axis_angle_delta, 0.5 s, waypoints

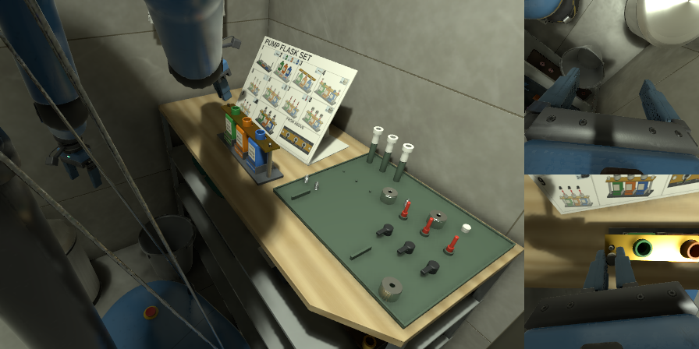R 531 222 876, 33 -5 -94, -16 -99 -1, 17. L 144 510 607, 0 0 -100, -30 95 0, 94. Base. Camera -111 -480 1290, 61 51 -61, 66 -75 2

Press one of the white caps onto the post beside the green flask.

right position: 1.4 -0.2 -1.4; rotation: -0.96 0.18 -0.20 0.1; gripper: 0.8
left position: 0.0 0.0 0.0
